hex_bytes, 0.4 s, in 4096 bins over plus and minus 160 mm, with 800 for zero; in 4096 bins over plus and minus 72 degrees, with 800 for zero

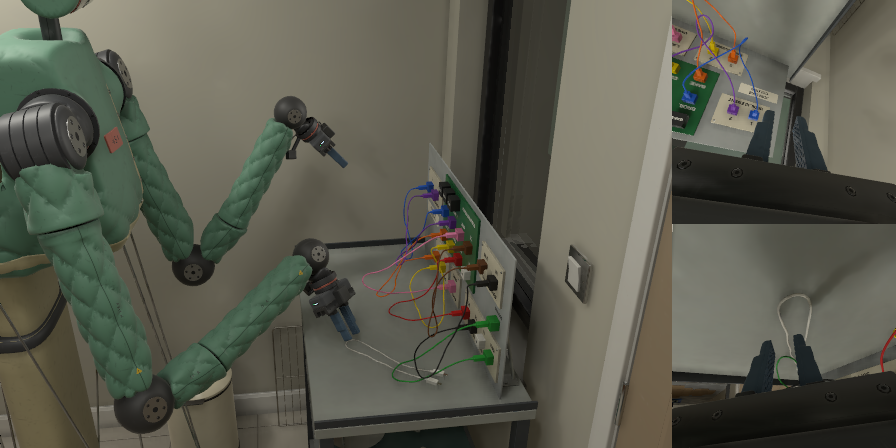R 16 931 1320, 44 84 -32, 59 0 81, 23. L 1 647 1745, 64 74 21, -31 0 95, 24. Base. Camera 983, -1 44 90, 100 2 0

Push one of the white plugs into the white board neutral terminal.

86F80D97F800800800DBF800800800800800800C90800800800
